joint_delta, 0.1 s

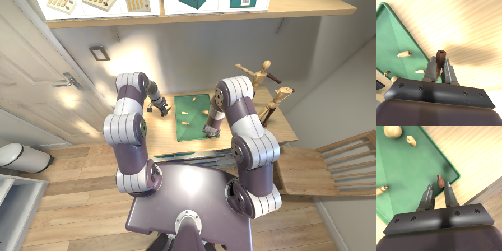R joints -25 42 16 119 -134 21 -5, 421 -80 59, 37 -10 -92, -27 -96 0, 27. L joints 14 39 35 66 15 43 -52, 514 258 94, 1 -18 -98, 45 88 -16, 18. Torso joints 760. Base. Camera 10 12 801, 51 8 -86, 15 -99 0

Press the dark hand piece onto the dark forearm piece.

R516532519461462508524500 L500500500500500500500482 B500500500
